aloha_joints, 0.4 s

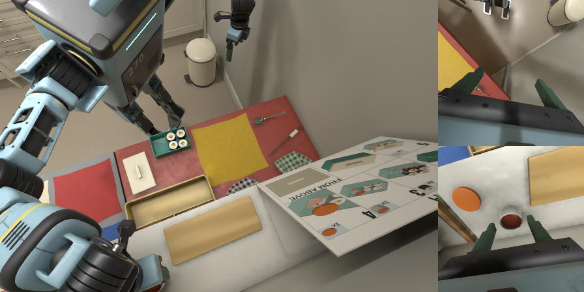R joints 140 62 -107 68 -92 98 -135, 515 -577 423, 19 -18 -97, 68 73 0, 67. L joints -22 134 29 130 109 -56 59, 358 267 232, 0 -1 -100, 1 100 -1, 110. Torso joints 484. Base. Camera 578 -406 964, -11 31 -94, 90 44 4
[-0.385, 2.344, 0.506, 2.263, 1.897, -0.973, 1.025, 1.00, 2.444, 1.088, -1.865, 1.183, -1.607, 1.719, -2.361, 0.61, 0.484, 0.000, 0.000, 0.000]

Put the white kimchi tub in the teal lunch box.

[-0.384, 2.344, 0.506, 2.264, 1.896, -0.973, 1.025, 1.00, 2.414, 1.094, -1.867, 1.174, -1.611, 1.686, -2.372, 0.57, 0.484, 0.000, 0.000, 0.000]
